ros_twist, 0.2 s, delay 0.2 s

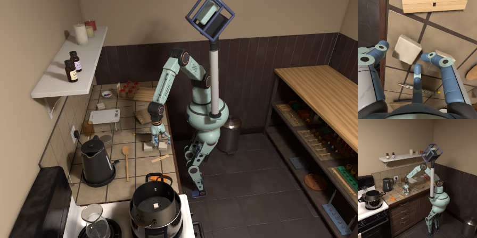R 335 417 958, 1 1 -100, 99 -17 0, 55, tips 0 -71 147, 15 9 147, -15 9 147. Base. Camera 329 1704 2034, -8 -81 -57, -99 11 -2

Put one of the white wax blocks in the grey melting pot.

twist: {linear: {x: 0.000, y: 0.000, z: -0.030}, angular: {x: 0.00, y: 0.00, z: 0.00}}
gripper: {position: 0.055}
thumb: {thumb_x: 0.000, thumb_y: 0.000, thumb_z: 0.000}
index: {index_x: 0.000, index_y: 0.000, index_z: 0.000}
middle: {middle_x: 0.000, middle_y: 0.000, middle_z: 0.000}
cmd_vel: {linear: {x: 0.000, y: 0.000}, angular: {z: 0.00}}
